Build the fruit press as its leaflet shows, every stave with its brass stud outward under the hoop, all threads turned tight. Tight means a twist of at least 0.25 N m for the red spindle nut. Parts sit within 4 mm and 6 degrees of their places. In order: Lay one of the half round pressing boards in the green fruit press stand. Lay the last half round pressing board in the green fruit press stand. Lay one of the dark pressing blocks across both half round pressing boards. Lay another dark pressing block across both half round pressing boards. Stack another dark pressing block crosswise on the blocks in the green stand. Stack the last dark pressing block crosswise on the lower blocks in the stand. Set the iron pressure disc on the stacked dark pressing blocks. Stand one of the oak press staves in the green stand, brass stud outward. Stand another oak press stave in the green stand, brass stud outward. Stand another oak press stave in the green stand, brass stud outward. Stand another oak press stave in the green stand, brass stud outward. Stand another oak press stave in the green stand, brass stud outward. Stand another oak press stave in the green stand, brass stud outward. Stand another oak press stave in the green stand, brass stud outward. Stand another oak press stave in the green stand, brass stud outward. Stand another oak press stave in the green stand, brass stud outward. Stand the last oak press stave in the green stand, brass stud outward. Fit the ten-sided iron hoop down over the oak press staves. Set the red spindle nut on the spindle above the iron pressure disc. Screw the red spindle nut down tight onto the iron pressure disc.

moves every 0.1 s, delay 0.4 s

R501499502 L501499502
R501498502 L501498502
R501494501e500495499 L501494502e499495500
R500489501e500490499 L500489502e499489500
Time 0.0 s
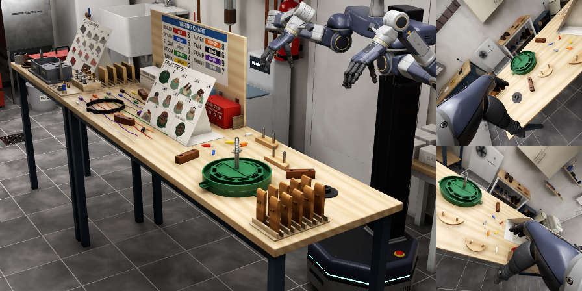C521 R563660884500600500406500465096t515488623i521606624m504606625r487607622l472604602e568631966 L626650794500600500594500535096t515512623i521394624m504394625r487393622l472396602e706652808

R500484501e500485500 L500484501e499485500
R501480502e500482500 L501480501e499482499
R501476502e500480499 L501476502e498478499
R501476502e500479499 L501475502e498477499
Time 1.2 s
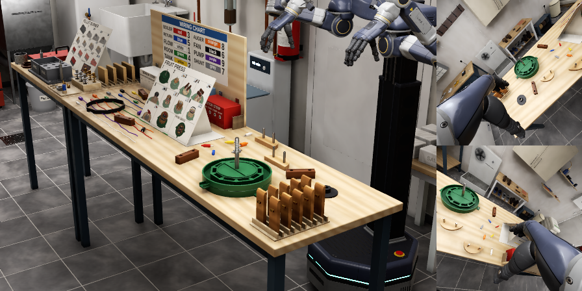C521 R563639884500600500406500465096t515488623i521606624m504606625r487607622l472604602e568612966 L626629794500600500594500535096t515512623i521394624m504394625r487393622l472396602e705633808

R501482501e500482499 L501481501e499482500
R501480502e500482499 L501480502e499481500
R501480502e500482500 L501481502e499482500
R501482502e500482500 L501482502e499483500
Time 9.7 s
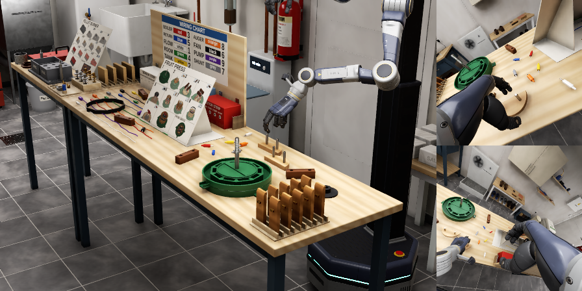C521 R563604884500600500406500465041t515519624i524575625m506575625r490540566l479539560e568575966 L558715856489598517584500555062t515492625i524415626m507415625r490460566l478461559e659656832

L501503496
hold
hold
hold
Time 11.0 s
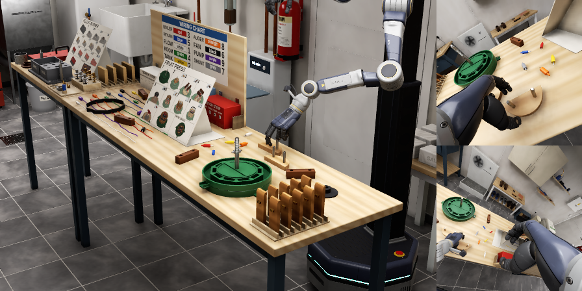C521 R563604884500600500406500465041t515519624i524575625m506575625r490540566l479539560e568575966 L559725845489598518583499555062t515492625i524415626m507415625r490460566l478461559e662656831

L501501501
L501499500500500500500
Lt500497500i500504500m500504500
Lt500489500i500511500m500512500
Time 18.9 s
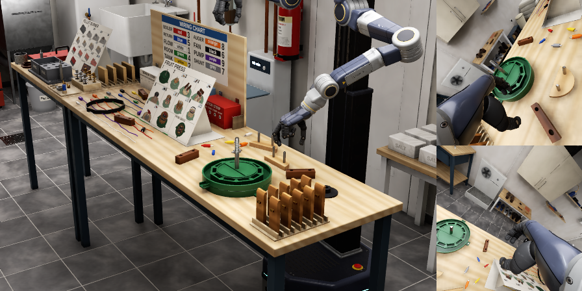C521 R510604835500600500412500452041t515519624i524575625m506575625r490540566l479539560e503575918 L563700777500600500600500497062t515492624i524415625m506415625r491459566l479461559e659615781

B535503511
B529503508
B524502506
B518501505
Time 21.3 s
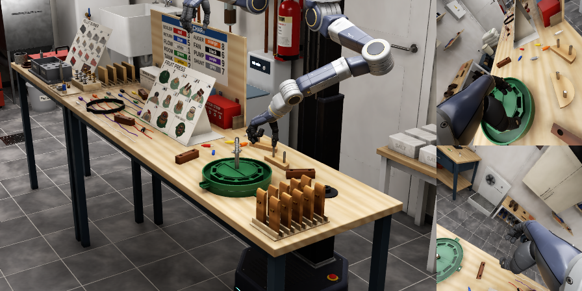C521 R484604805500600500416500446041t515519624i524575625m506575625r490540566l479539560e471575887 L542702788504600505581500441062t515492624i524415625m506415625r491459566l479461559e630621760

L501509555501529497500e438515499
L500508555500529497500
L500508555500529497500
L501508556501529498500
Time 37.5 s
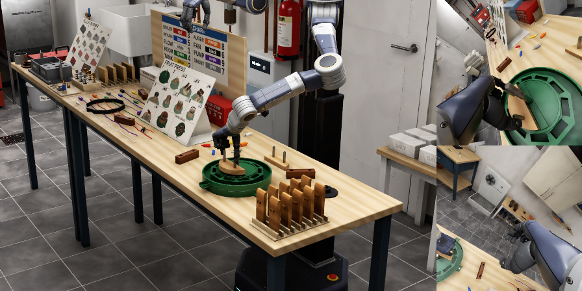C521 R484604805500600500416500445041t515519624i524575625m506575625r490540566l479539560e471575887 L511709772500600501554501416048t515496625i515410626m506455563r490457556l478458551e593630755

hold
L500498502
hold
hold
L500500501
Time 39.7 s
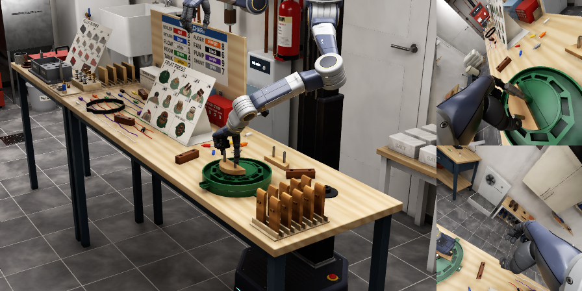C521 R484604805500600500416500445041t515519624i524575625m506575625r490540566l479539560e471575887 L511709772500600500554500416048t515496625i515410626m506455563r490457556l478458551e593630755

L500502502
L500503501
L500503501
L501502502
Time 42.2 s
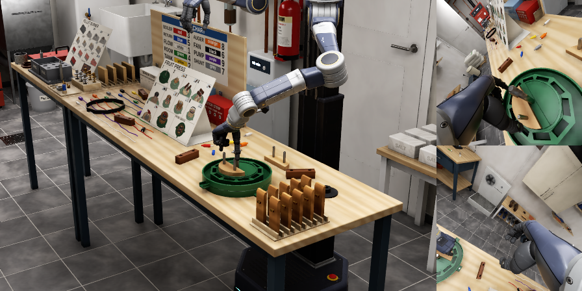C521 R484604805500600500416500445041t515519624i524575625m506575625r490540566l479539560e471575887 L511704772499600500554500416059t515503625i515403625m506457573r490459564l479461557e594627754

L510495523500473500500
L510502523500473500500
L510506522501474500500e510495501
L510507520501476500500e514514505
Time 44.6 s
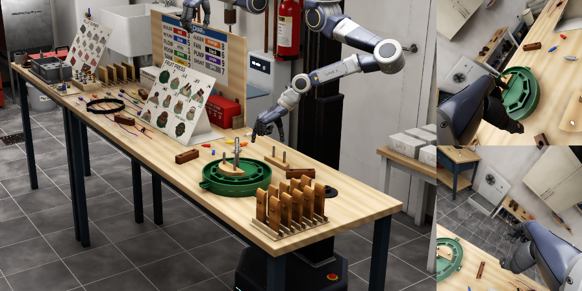C521 R484604806500600501416500445041t515519624i524575625m506575625r490540566l479539560e471575889 L545700787500600500600500505062t515506624i515401625m506457574r490459566l479461559e643622772

B476445498
B478449499
B481456499
B484464499
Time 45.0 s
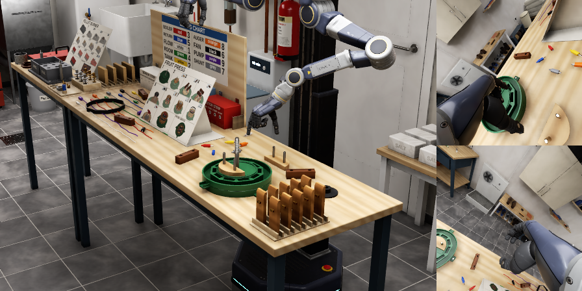C521 R480604829500600500416500446041t515519624i524575625m506575625r490540566l479539560e467575911 L541699809500600500600500505062t515506624i515401625m506457574r490459566l479461559e639623792

B488475499
B494487499
hold
hold
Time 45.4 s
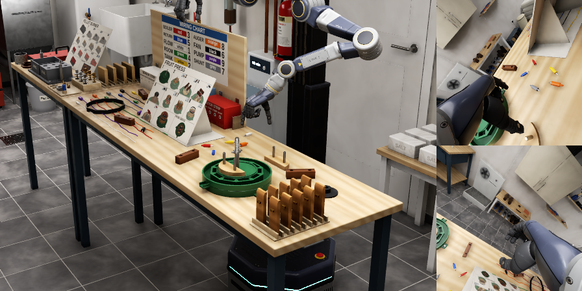C521 R476604854500600500416500446041t515519624i524575625m506575625r490540566l479539560e464575934 L537699834500600500600500504062t515506624i515401625m506457574r490459566l479461559e634622816

hold
hold
hold
hold
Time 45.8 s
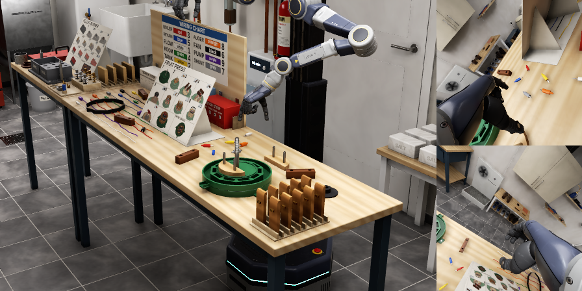C521 R475604862500600500416500446041t515519624i524575625m506575625r490540566l479539560e463575942 L535699842500600499600500504062t515506624i515401625m506457574r490459566l479461559e633622823

hold
hold
hold
hold
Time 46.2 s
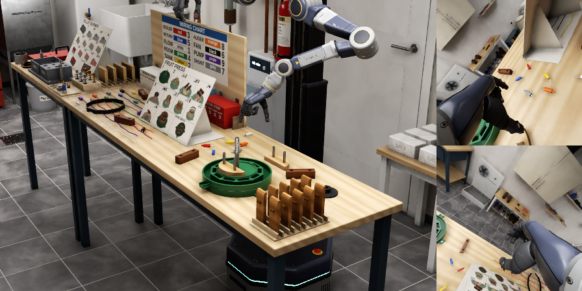C521 R475604860500600501416500446041t515519624i524575625m506575625r490540566l479539560e463575942 L536700840500600500600500504062t515506624i515401625m506457574r490459566l479461559e633622823

Le495494493
Le489484484
Le484480481
Le481479481
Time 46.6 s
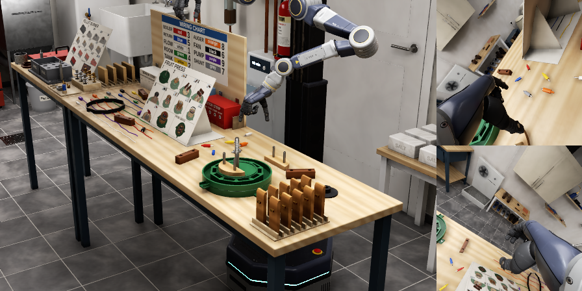C521 R475604861500600500416500446041t515519624i524575625m506575625r490540566l479539560e463575942 L535700841500600500600500504062t515506624i515401625m506457574r490459566l479461559e633622823

Le481479482
Le481480484
Le481482486
Le482484488
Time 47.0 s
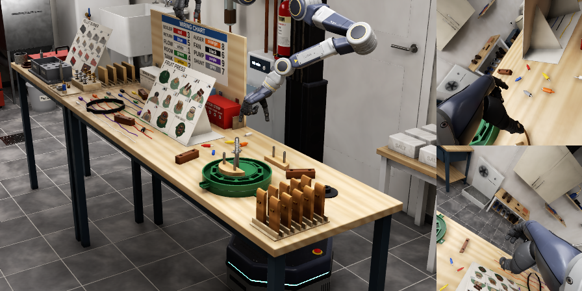C521 R475604861500600500416500446041t515519624i524575625m506575625r490540566l479539560e463575942 L536700841500600500600500504062t515506624i515401625m506457574r490459566l479461559e629616818

hold
hold
hold
L499495496500496500500
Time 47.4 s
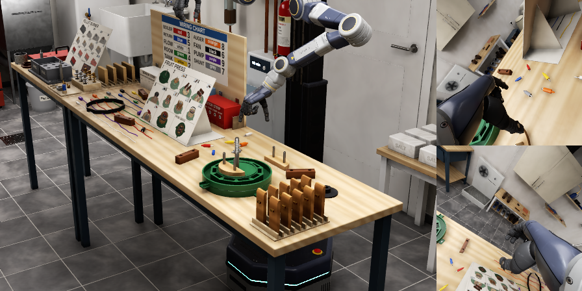C521 R475604860500600500416500446041t515519624i524575625m506575625r490540566l479539560e463575942 L536700841500600500600500504062t515506624i515401625m506457574r490459566l479461559e621608811

L496491490500491500500
L492495481500484500500e501504500
L489501473499478500500e500518503
L487505468499473500500e500527504
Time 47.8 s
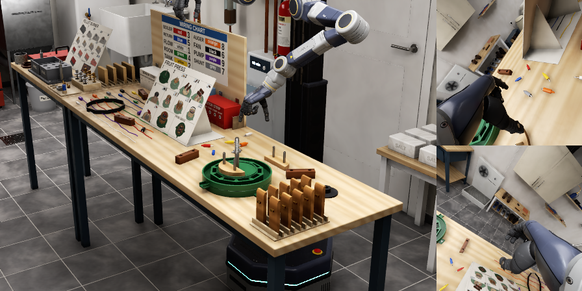C521 R475604861500600500416500446041t515519624i524575625m506575625r490540566l479539560e463575942 L536700841500600500600500504062t515506624i515401625m506457574r490459566l479461559e619605810

L487507465500471500500e496531505
L488508466500471500500e494533506
L490508469499471500500e490533506
L494508473499470500500e489534508
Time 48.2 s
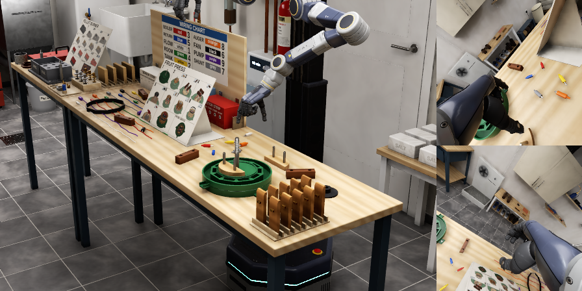C521 R475604861500600500416500446041t515519624i524575625m506575625r490540566l479539560e463575942 L532698833500600500596500527062t515506624i515401625m506457574r490459566l479461559e620608810

L500508478499470500500e490532510
L506508484499471500500e492530511
L511508490499471500500e493528513
L517507495499471500500e496527515
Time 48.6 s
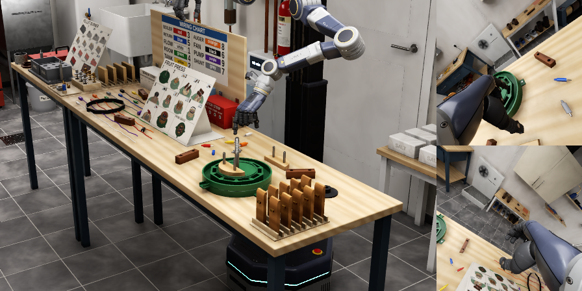C521 R475604861500600500416500446041t515519624i524575625m506575625r490540566l479539560e463575942 L527702817500600501575500566062t515506625i515401625m506457574r490459566l479461559e618622813

L523508500499471500500e498525517
L528508506499471500500e502523519
L532508511500471500500e504521521
L535508514500471500500e507519523
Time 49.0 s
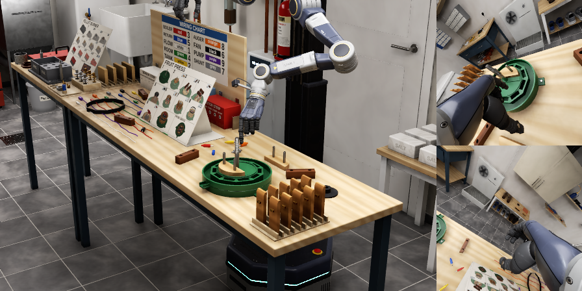C521 R475604861500600500416500446041t515519624i524575625m506575625r490540566l479539560e463575942 L529706809500600501538500593062t515506625i515401625m506457574r490459566l479461559e615635818

L537509515500471499500e508517524
L535509514500473499500e507514522
L531510513500476499500e506507513
L522510509500483499500e502501502
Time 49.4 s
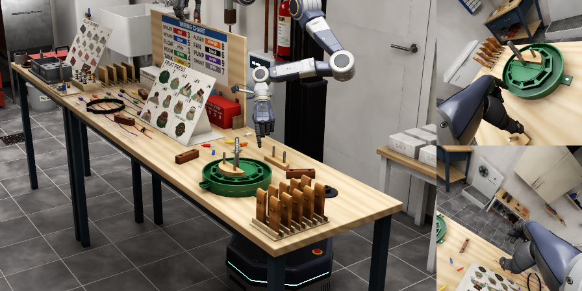C521 R475604861500600500416500446041t515519624i524575625m506575625r490540566l479539560e463575942 L541710810499600500493500600062t515506625i515401625m506457574r490459566l479461559e617645827

L513510505500490499500
L506506503
L502501502500499500500
hold
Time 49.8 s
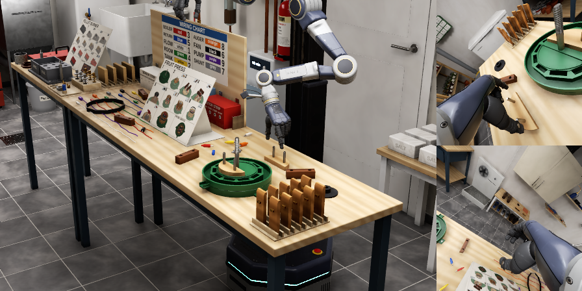C521 R475604861500600500416500446041t515519624i524575625m506575625r490540566l479539560e463575942 L556714816499600500454500589062t515506625i515401625m506457574r490459566l479461559e621650836

hold
L500507501500501500500
L499515501501501500500
L499516501
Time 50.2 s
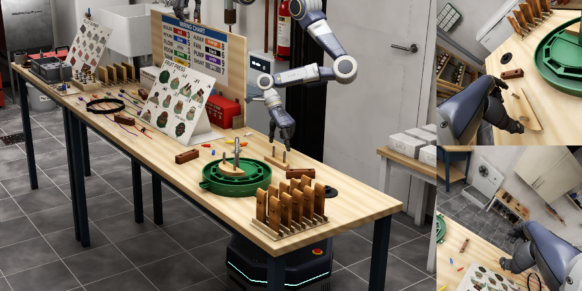C521 R475604861500600500416500446041t515519624i524575625m506575625r490540566l479539560e463575942 L559717817500600500445500584062t515506625i515401625m506457574r490459566l479461559e621651836

L500514501
L500508502
hold
hold
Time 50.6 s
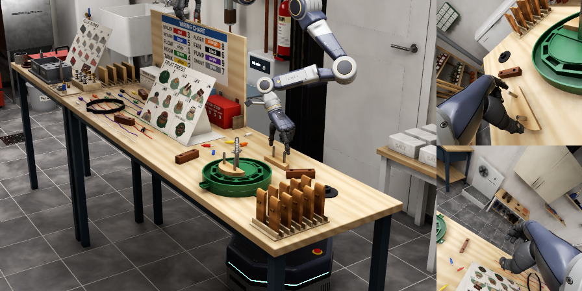C521 R475604861500600500416500446041t515519624i524575625m506575625r490540566l479539560e463575942 L559721817500600501446499584062t515506625i515401625m506457574r490459566l479461559e620651837

L501499501t500496500i500504500
Lt500488500i500512500
Li500511500
Lt500499500i500499500
Lt500497501i500503501m500500499r500500499l500500499
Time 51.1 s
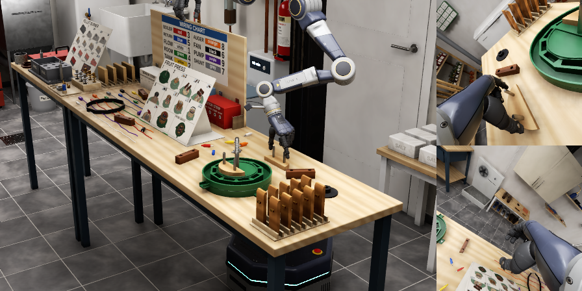C521 R475604861500600500416500446041t515519624i524575625m506575625r490540566l479539560e463575942 L559724817500600501446499584062t515506625i515401625m506457574r490459566l479461559e619652837

Lt500492501i500509501m500500497r500500497l501500497
Lt500487500i500513500
Li501512500m500500497r500500497l501499497
Lm500500497r500500497
Lm500500497r500500497l500500498
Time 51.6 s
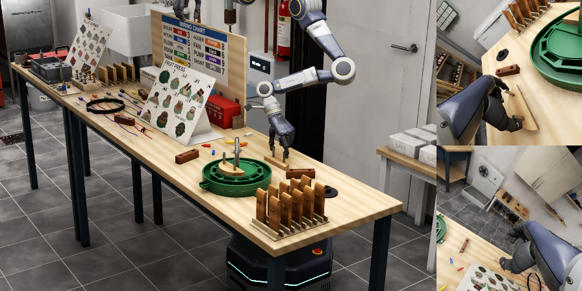C521 R475604861500600500416500446041t515519624i524575625m506575625r490540566l479539560e463575942 L559724817500600501446499584051t515498625i515409626m506457574r490459566l479461559e620652837

Lm500500497r500500497l500500498
Lm500500497r500500497l500500498
hold
L500498501m500500497r500499498l500499498
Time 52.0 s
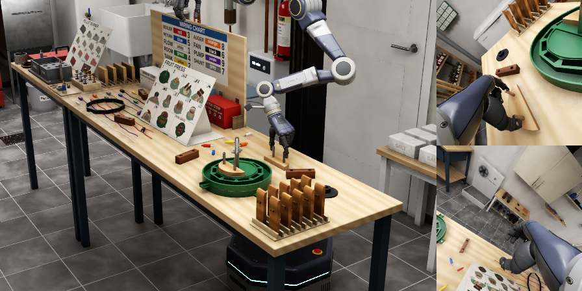C521 R475604861500600500416500446041t515519624i524575625m506575625r490540566l479539560e463575942 L559724817500600501446499584048t515496625i515411626m506457569r490460562l479460555e620652837

L500490501
L500481500
L496471495t501488500m500499499r499499499l500499499e499495492
L489465489e492496489
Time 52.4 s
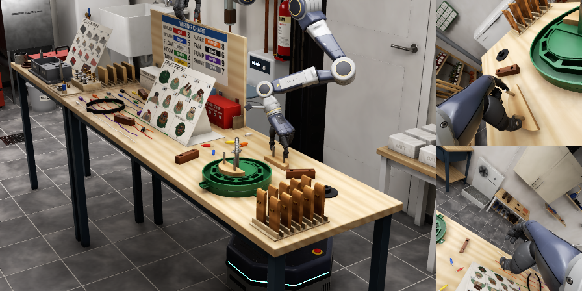C521 R475604861500600500416500446041t515519624i524575625m506575625r490540566l479539560e463575942 L559724817500600501446499584048t515496625i515411626m506457566r490460559l479460553e620652837

L478469479e482500488
L470478470m500499499r500499499e472503485
L466486465e466501482
L465491463e464497480
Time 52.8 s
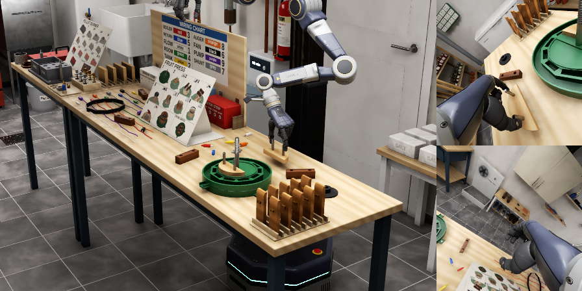C521 R475604861500600500416500446041t515519624i524575625m506575625r490540566l479539560e463575942 L557714815500600500446499584048t515496625i515411626m506456564r490458557l478459551e620651836

L465494463e463493480
L465496464e462490480
L467498467499499501500e463489483
L472501471e467490487
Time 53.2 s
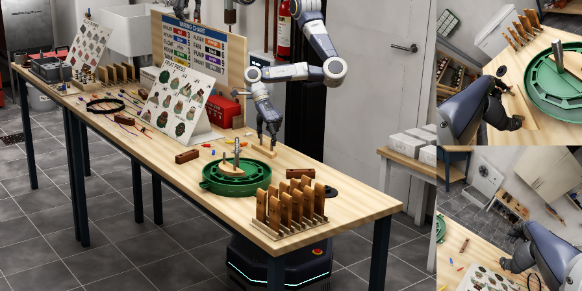C521 R475604861500600500416500446041t515519624i524575625m506575625r490540566l479539560e463575942 L544706801500600501446499584049t515496625i515411626m506455563r490457556l478458551e609651829

L483506481
L493509492
L499506499
hold
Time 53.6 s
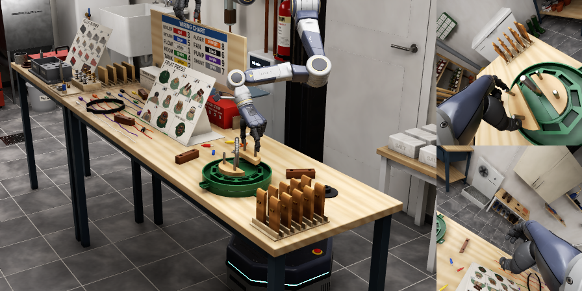C521 R475604861500600500416500446041t515519624i524575625m506575625r490540566l479539560e463575942 L529705785500600501445499584049t515496625i515411626m506455562r490457556l478458551e593647821

hold
L501499501
hold
L500501501
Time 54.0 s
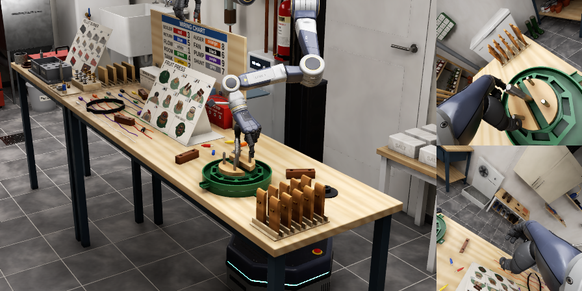C521 R475604861500600500416500446041t515519624i524575625m506575625r490540566l479539560e463575942 L525708781500600501445499584049t515496625i515411626m506455562r490457556l478458551e587646819

L500502501
L500502501500501499500
L500502501
L500502501
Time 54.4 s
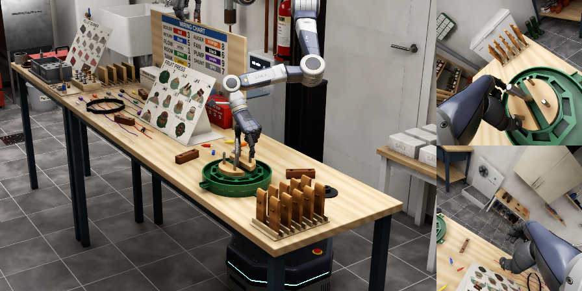C521 R475604861500600500416500446041t515519624i524575625m506575625r490540566l479539560e463575942 L525709781500600501445499584049t515496625i515411626m506455562r490457556l478458551e587646819

L500502502
L500502502
L501502501
hold
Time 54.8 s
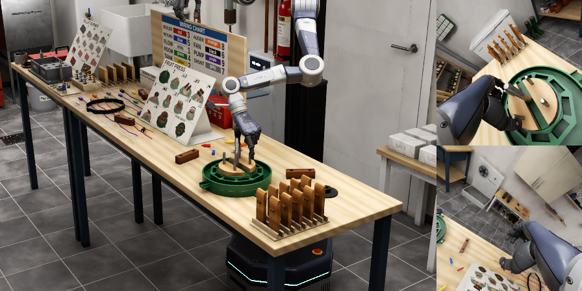C521 R475604861500600500416500446041t515519624i524575625m506575625r490540566l479539560e463575942 L525710781501600501446500584049t515496625i515411626m506455562r490457556l478458551e586647820

hold
hold
Lt501494500i500506500
Lt499500500i500501500
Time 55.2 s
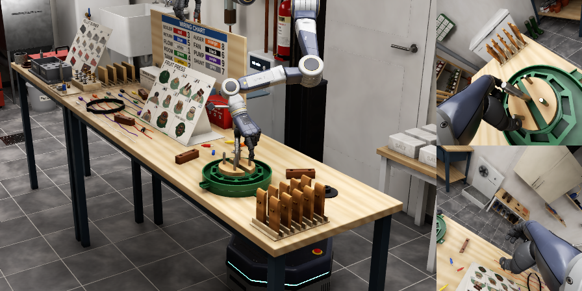C521 R475604861500600500416500446041t515519624i524575625m506575625r490540566l479539560e463575942 L525712781501600501446500584049t515496625i515411626m506455562r490457556l478458551e586647820

Lt500501500i500499500
Lt500502500i500497500
Lt500503500i500496500
Lt500504500
Li500497500m500501503r500501502l500501502
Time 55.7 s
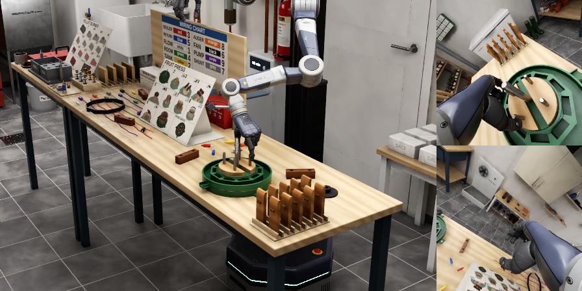C521 R475604861500600500416500446041t515519624i524575625m506575625r490540566l479539560e463575942 L525712781501600501446500584050t515497624i515410626m506455562r490457556l478458551e586647820

Lt500502500m500502507r500503503l500501503
Lt500502500i500498500m500502507r500502506l501503504
Lm500500507r500501504l501501505
L500495502m500500505
L500487502r500500502l500500503
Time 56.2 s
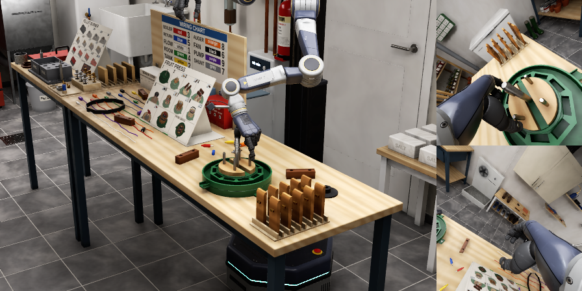C521 R475604861500600500416500446041t515519624i524575625m506575625r490540566l479539560e463575942 L525712781501600501446500584057t515502624i515405626m506455563r490458557l478459551e586647820

L501475501r500500502
L501463501r500500502l500500502e502487490
L500454502500501500500r500500502e502483487
L500449502500502500500r500500502e501482487
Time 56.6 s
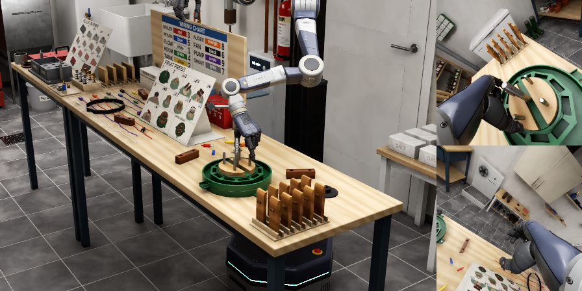C521 R475604861500600500416500446041t515519624i524575625m506575625r490540566l479539560e463575942 L525711781501600501446500584059t515504624i515403626m506457573r490460562l479461557e586647820

L497455505500509499500e502484489
L492466510500520499500m500500501e506485491
L490479513501527499500e511488494
L489491513501529499500e512492496
